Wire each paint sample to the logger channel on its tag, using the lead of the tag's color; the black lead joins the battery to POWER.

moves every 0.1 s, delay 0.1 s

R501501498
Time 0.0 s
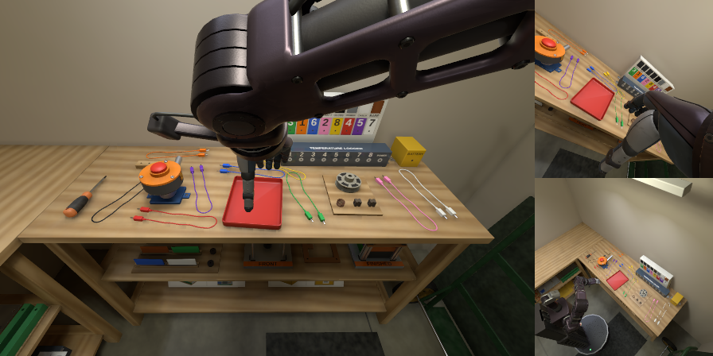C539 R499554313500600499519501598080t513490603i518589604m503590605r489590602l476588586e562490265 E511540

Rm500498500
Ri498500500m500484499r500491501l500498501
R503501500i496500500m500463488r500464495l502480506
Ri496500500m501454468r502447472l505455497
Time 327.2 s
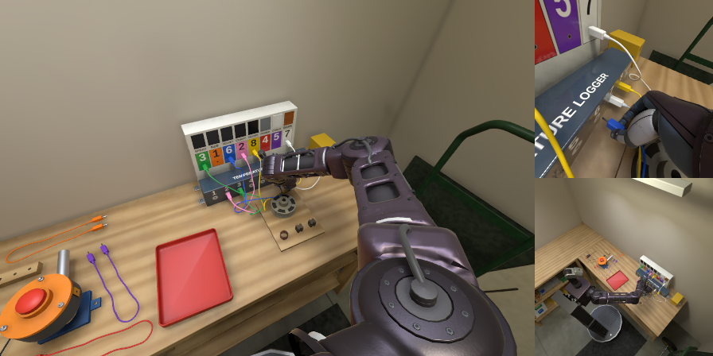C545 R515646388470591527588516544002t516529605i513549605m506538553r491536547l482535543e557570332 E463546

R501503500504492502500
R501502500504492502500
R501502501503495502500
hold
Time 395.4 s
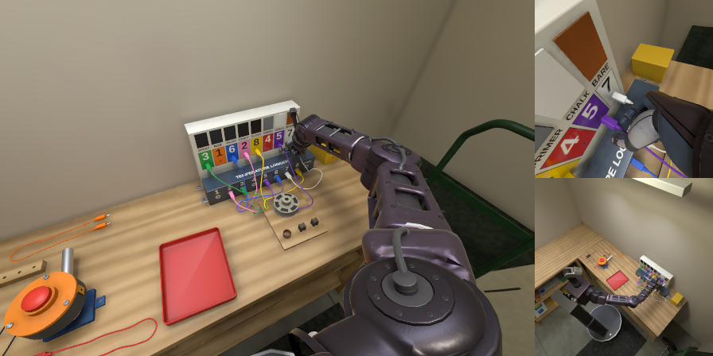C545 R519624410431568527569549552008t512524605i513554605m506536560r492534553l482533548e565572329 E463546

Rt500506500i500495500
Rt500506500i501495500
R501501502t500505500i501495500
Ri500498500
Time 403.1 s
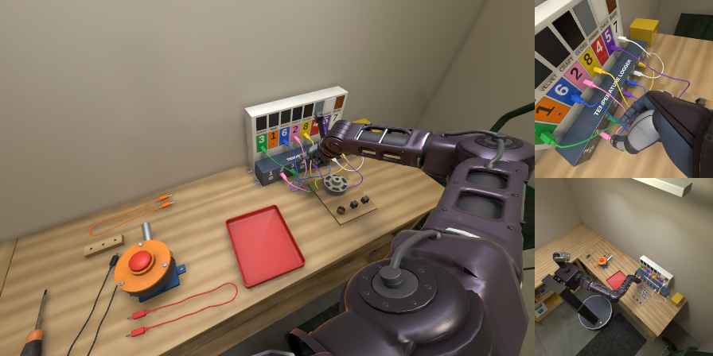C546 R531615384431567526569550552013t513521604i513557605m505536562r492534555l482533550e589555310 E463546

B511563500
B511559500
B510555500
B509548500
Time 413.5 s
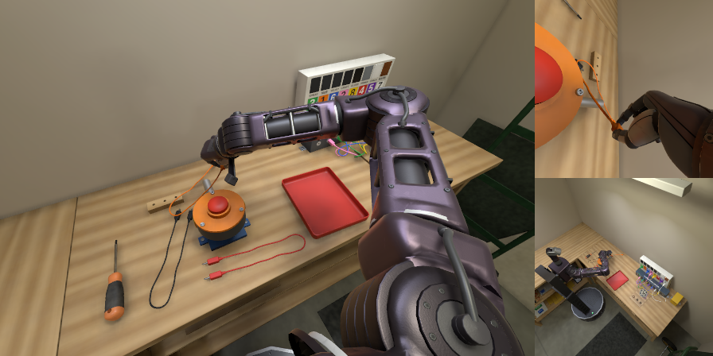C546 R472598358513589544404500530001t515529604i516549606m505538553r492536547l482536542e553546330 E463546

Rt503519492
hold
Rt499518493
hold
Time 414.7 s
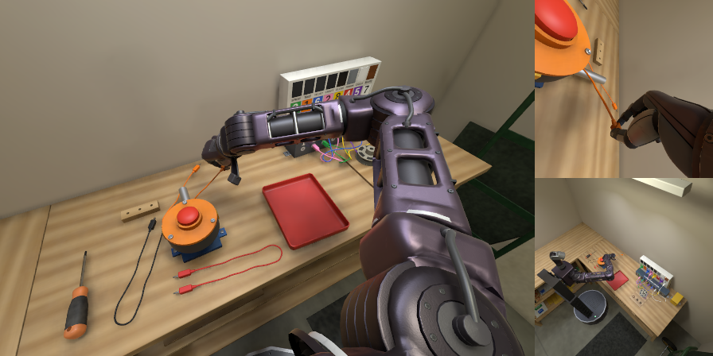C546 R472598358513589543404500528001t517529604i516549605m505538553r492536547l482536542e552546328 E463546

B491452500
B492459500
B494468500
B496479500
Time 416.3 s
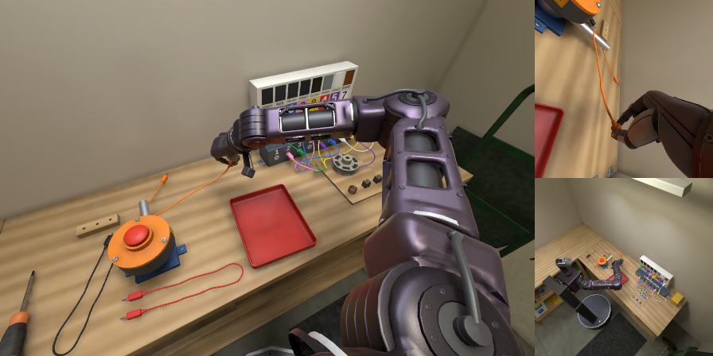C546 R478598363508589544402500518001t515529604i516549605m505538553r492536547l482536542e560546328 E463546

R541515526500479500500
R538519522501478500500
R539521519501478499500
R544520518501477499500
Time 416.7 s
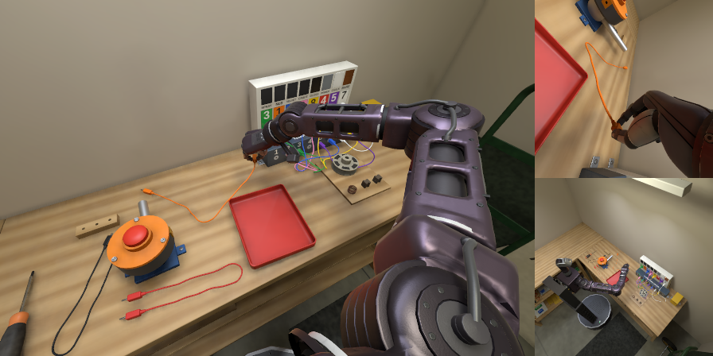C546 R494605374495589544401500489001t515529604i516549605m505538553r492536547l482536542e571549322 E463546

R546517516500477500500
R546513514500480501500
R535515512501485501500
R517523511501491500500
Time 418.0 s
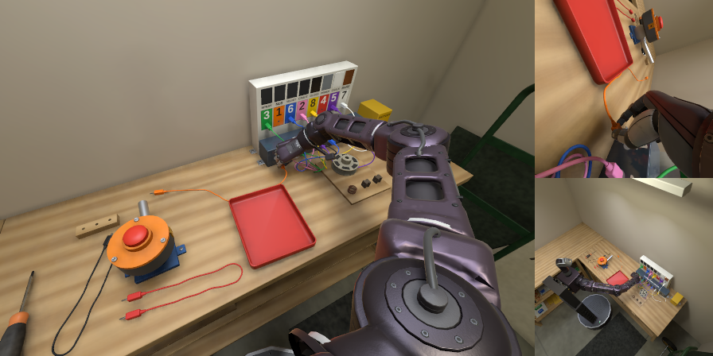C546 R514623386480589541410500456001t515529604i516549605m505538553r492536547l482536542e567560323 E463546

hold
R500497500502500501500t503518493
R500494501504500502500
R499495501
R498498502
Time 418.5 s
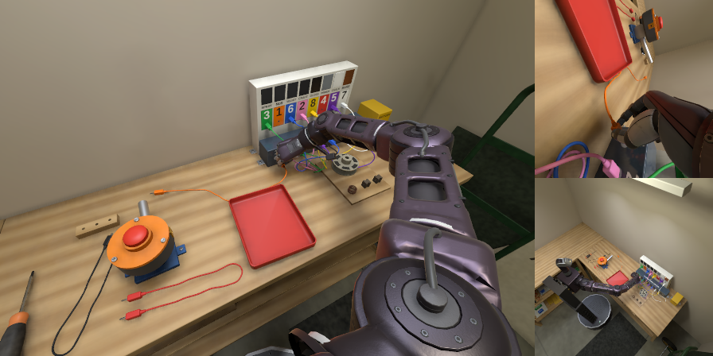C546 R515622386479588543410500456001t516529604i516549605m505538553r492536547l482536542e568560323 E463546

R497499503
R497500503
R497500503
R497501503
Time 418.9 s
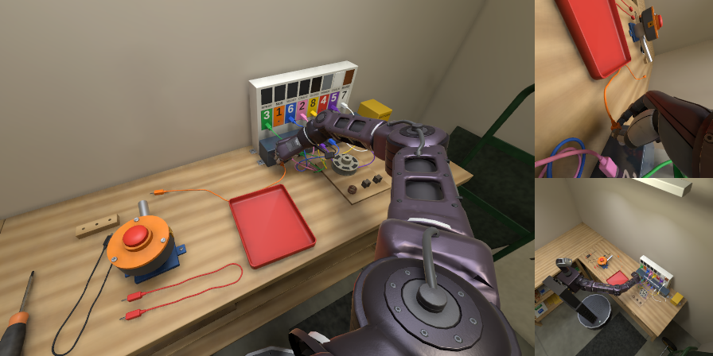C546 R514622388479587543410500456001t516529604i516549605m505538553r492536547l482536542e567560324 E463546

R497502504
hold
hold
Rt499518493
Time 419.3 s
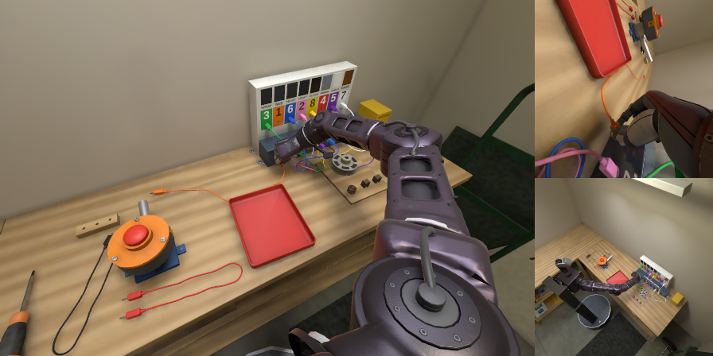C546 R513622389478588543410500456001t518529604i516549605m505538553r492536547l482536542e565561325 E463546

hold
hold
R500500499
R501500495
R502500494
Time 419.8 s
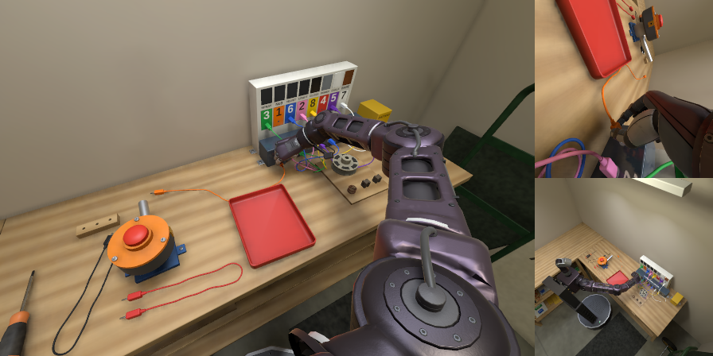C546 R514622388478587544410500456001t517529604i516549605m505538553r492536547l482536542e566561324 E463546

R501499494
hold
hold
hold
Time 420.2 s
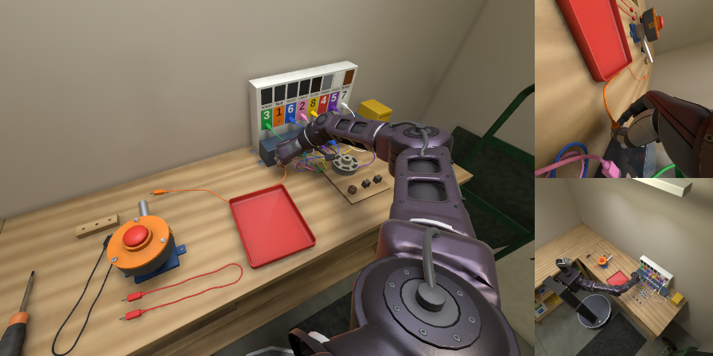C546 R514622386479587544410500456001t516529604i516549605m505538553r492536547l482536542e568560323 E463546

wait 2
R500498499501497500500
R499497500501496501500
R499498501501497501500
R499499501
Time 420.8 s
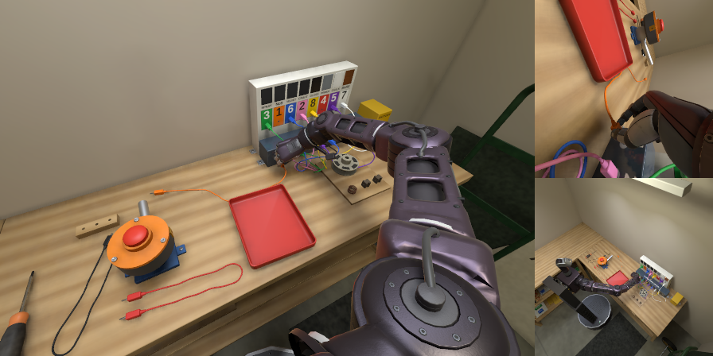C546 R514622387477587544412500453001t516529604i516549605m505538553r492536547l482536542e567560323 E463546

R498499502
R497499503500500499500
R497500504
R497502503
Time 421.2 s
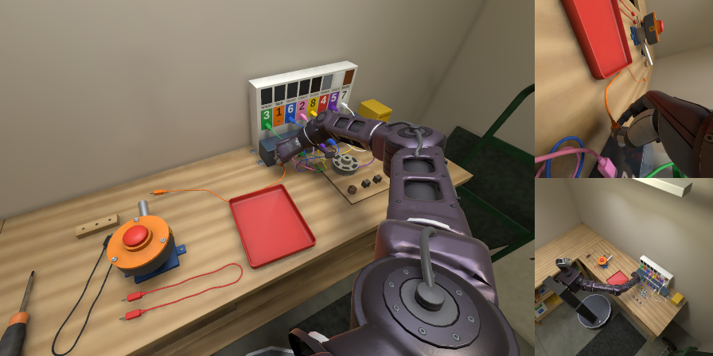C546 R513622388476587544412500452001t516529604i516549605m505538553r492536547l482536542e566561324 E463546

R498502503t499518493
hold
hold
hold
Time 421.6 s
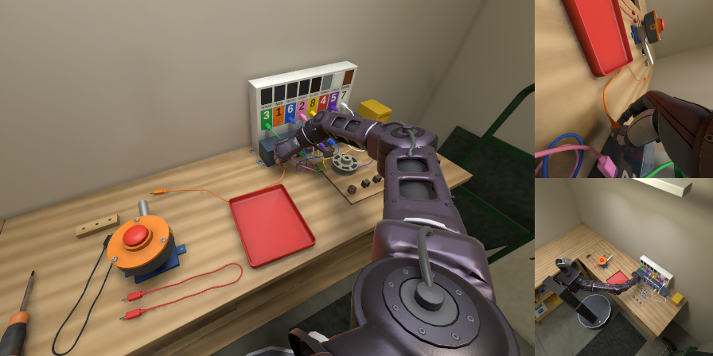C546 R513622389476587543412500452001t516529604i516549605m505538553r492536547l482536542e564561325 E463546

hold
R497499504t501527487i503473485r500500501l500499501
R496497507t502533483i505468480
R495497507t502533482i505467479
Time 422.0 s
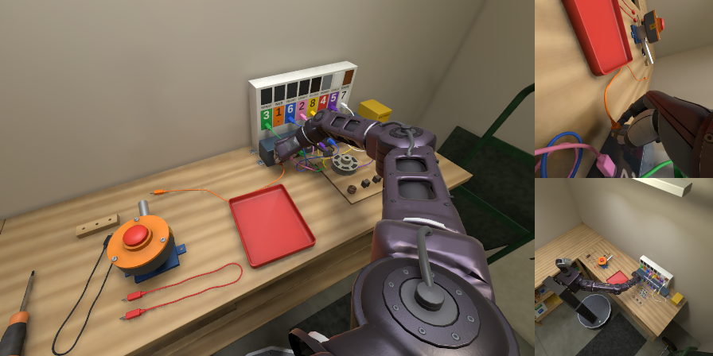C546 R512622390476587543412500452001t516529604i515549605m505538553r492536547l482535543e563562326 E463546

R496498506r500500499
R496500506i507468480
hold
hold
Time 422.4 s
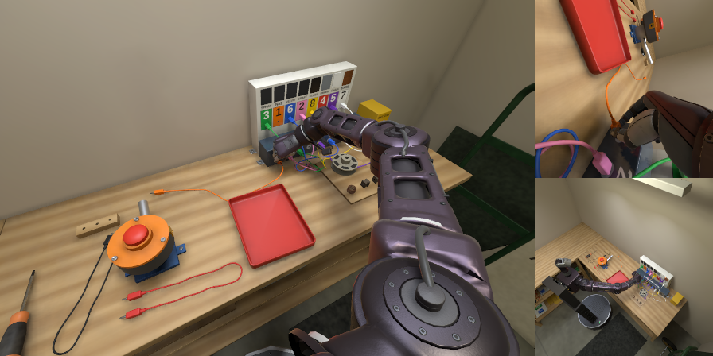C546 R512622391476587543412500452000t518530604i514549605m505538553r492536547l481535543e561562327 E463546

hold
R498500502
R500500500t498532482i507467479
R500500500
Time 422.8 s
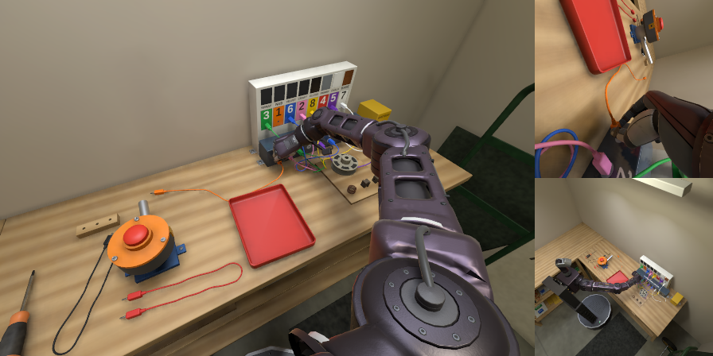C546 R512622391476587543412500452000t517530604i513549605m505538553r492536547l481535543e561562327 E463546

R500500500
hold
hold
R500499499t499525488i505474486
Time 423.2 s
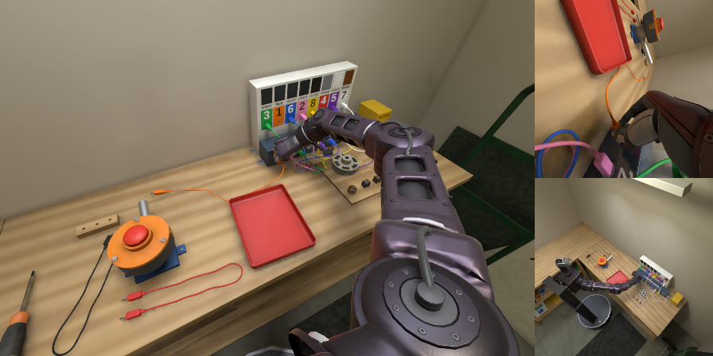C546 R512622390476587543412500452000t516530604i513549605m505538553r492536547l481535543e562562326 E463546

Rt499509497i501490497
R500499498t500499500i500501500
R500500498t500497500i500503500
R501501496t500496500i500504500
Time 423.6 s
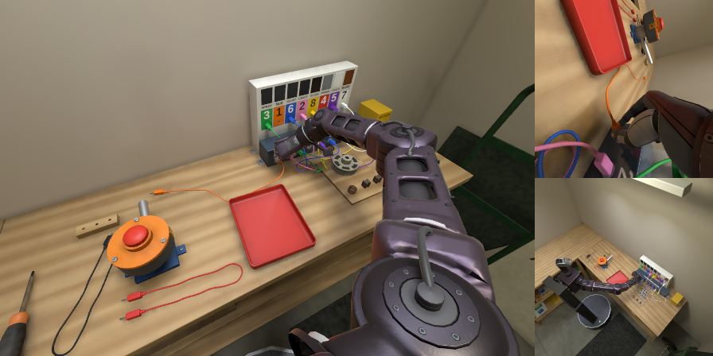C546 R513622390477587544412500452003t516528604i513551606m505538553r492536547l481535543e563561325 E463546

R502503493
R503503491i500501500m500500501r500499501l500500501
R503503491t499499500m500500502r500498503l500499503
R502502494t498499500m500499506r500499505
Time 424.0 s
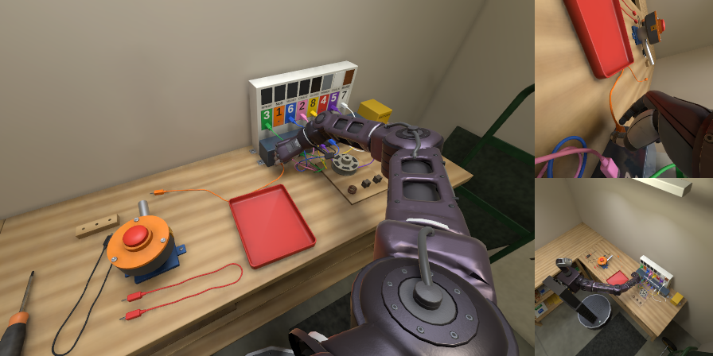C546 R514623387477587544412500452008t515525604i513554606m505538553r492535547l481534544e566561324 E463546

Ri500501500m500499504l501498503
R500499499t498499500m500500506r500500502l501499503
Rm500500504r500500502
Rt499500500m500500504
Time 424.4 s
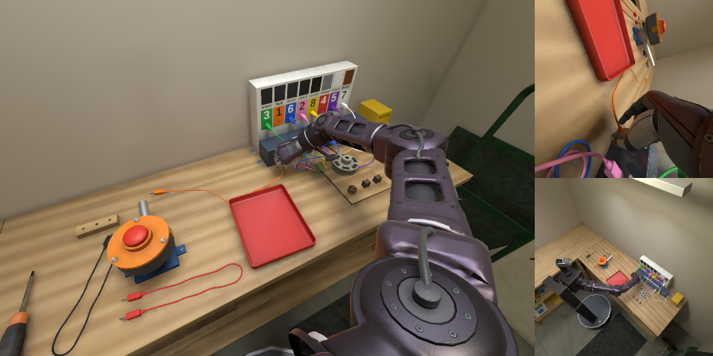C546 R514623386477587544412500452009t513524604i513555606m505537559r492534552l482533548e567561323 E463546

Rt500504500i500495500r500500503l500500502
hold
Rt500504500i500494500
Rt500504500i501494500
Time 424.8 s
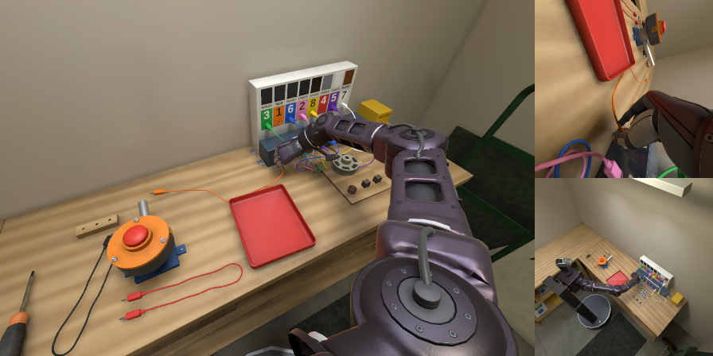C546 R514623387477587544412500452003t513527604i513551606m505536562r492534555l482532550e567561323 E463546

Ri501494500
Rt500504500i501494499
Rt500504500i500498499
Rt500503499i501495498
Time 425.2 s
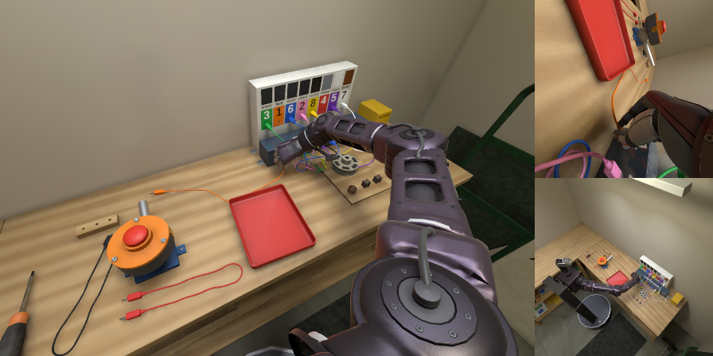C546 R514623387476587544412500452000t513530605i514546606m505536562r492534555l482533550e567561323 E463546

Rt500508497i501489496m500500499r500500499l501501499
Rt501514494i503483493m500500497r500500497l501500498
Rt501515494i503482493l501500498
Rt501515494m500500497l501500498
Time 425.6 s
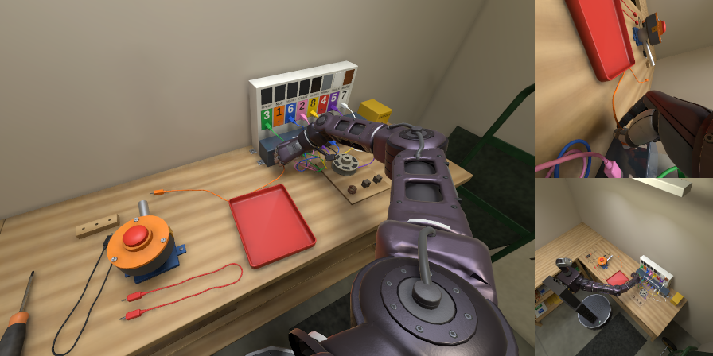C546 R514623386477587544412500452000t513532604i514544605m505537560r492534553l482533549e567561323 E463546

Rt501515494i503483492m500500497r500500498l501500498
Ri502482492r500500498l500500498
Rt501516494i502482492m500500497r500500498l500500498
hold
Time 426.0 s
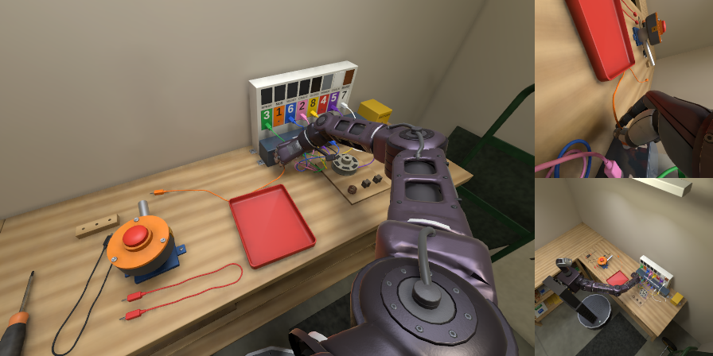C546 R514624386477587544412500452000t513532604i515543605m505537557r492534551l483533546e567561323 E463546

R498499501m500500498r500500498l500500498
R495498505t501518493i502482491m500500498
R494498507t501518493i502481491r500501498l500501499
R493498509m500501498l500501499
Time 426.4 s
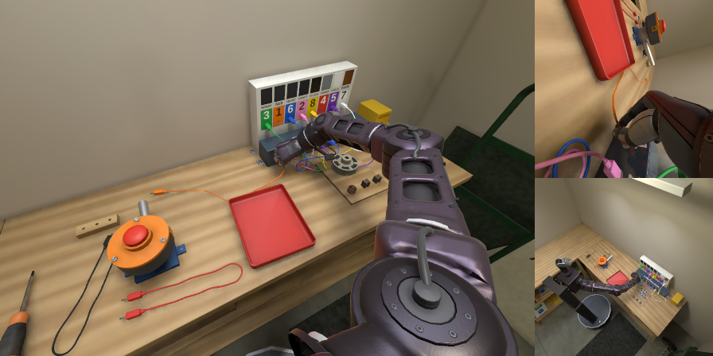C546 R513624388477587543412500452000t515532604i515541605m505537554r492534549l482533544e566562324 E463546

R493498509t499517493
hold
Ri502482491r499501499l500501499
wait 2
R492499510
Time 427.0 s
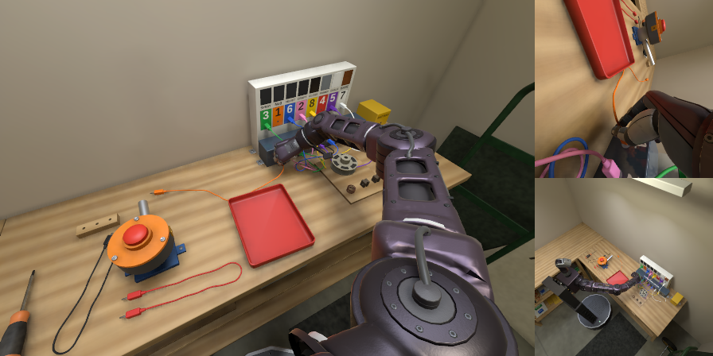C546 R513624389477587543412500452000t517533604i515541605m505538552r491535547l482535543e563563326 E463546

R489500511
R490499511
R492498509
hold
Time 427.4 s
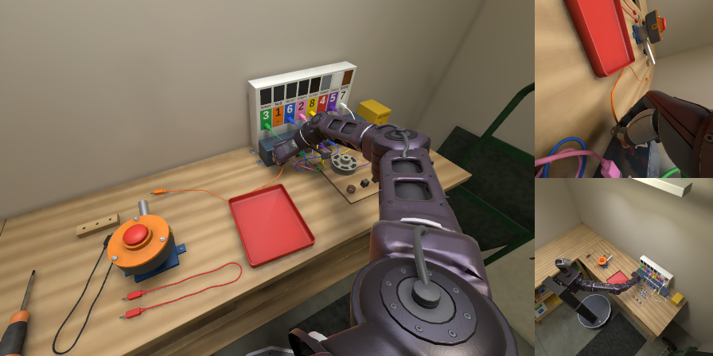C546 R511624389477588542412500452000t518532604i515539604m505538552r491536547l482535543e561563327 E463546

hold
R491496511
R489496513
R489496514
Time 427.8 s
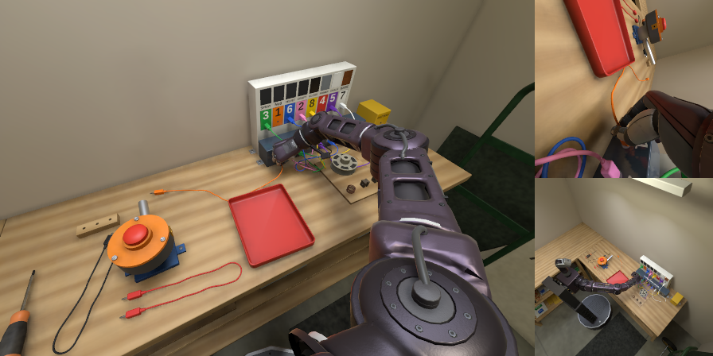C546 R511624390477588542413500451000t518532604i515539604m505538552r491536547l482535543e560563327 E463546

R491496513
R495497508
R500497503
R501497501
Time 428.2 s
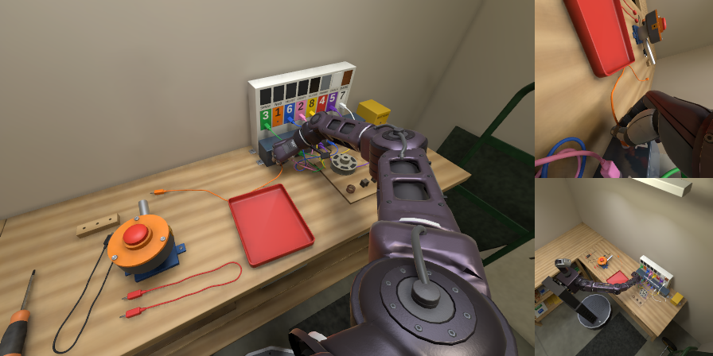C546 R511624390477587543412500452000t518532604i515539604m505538552r491536547l482535543e560564327 E463546

R501497500
R500497500
hold
hold
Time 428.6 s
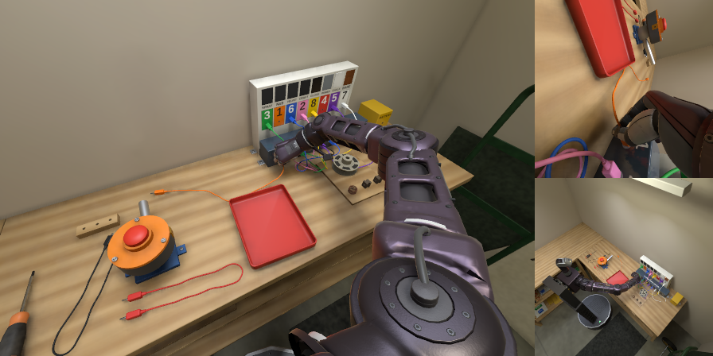C546 R513624388477587543412500452000t516533604i515540604m505538552r491536547l482535543e564563324 E463546

R499498500i503485493r500501500
R499499499t498510496i501492496m500500502r500500501l500500501
Rt497498499i499506500m500500505r500499505l501499505
R499497498t497490501i498516501m500499509l501499504
R501487493t497488501i498517501r500499506l501498505
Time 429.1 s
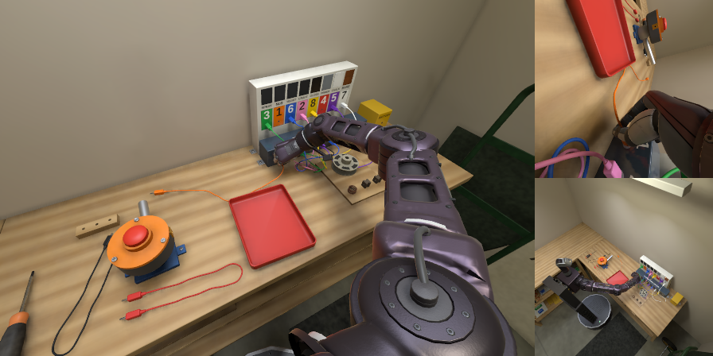C546 R513625388477587544412500452000t516533604i514541604m505537555r491535549l482534544e565563324 E463546

R500478488499502500500t497488501i499516501l500499503
R488476486495509498500t498494500i499506500m500500502r500499503l500499502
R472479487491515496500t500499500i500501500l500500501
R460483488489519496500i500498500
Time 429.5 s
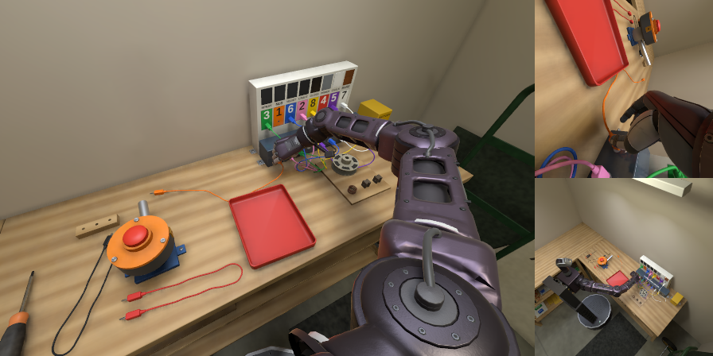C546 R511618384480588542410500457015t512520605i513559605m505537562r491534555l482533549e569559322 E463546

R455486489487522496500t500502500
R455488490486523497500t500501500
R457490491486524499500e474488513
R460493492486524500500
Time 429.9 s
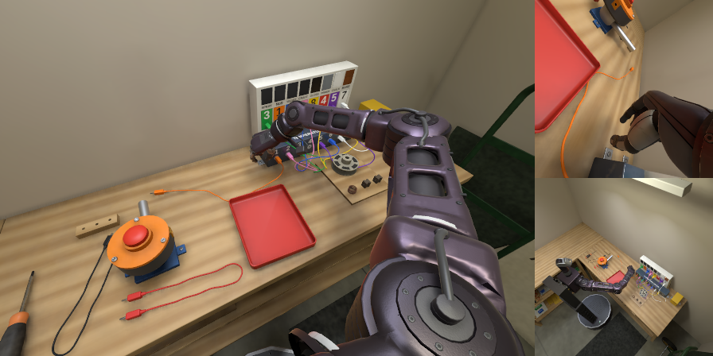C546 R495612380496595530401500485013t513521604i513557605m506536563r491534555l482533550e563554326 E463546

R462495492486523501500
R465497492486523502500
R467498493486523503500
R468499493487523504500
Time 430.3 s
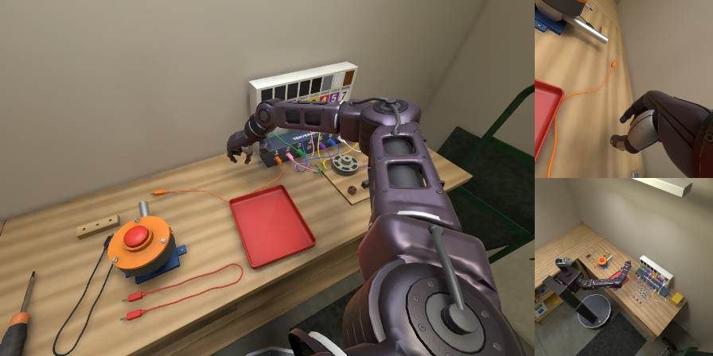C546 R480611376502599510402500518013t513521604i513557605m506536563r491534555l482533550e553551330 E463546

R469499493488523505500
R469499492488524506500
R469499492488524507500
R469500492488523508500
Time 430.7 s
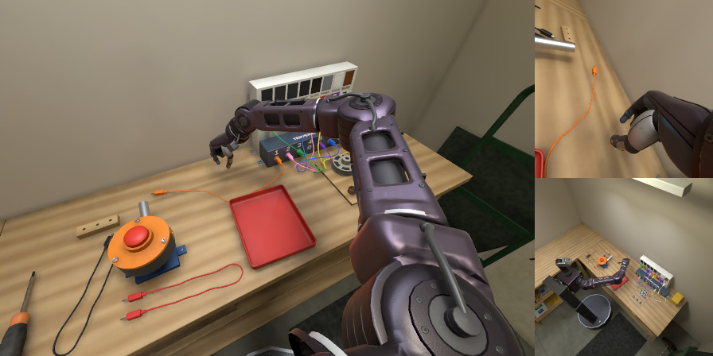C546 R466611373496600492413500549013t513521604i513557605m506536563r491534555l482533550e543550332 E463546

R468501492489523510500
R467505491490523511500
R466508491491523511500
R464512490492523511500
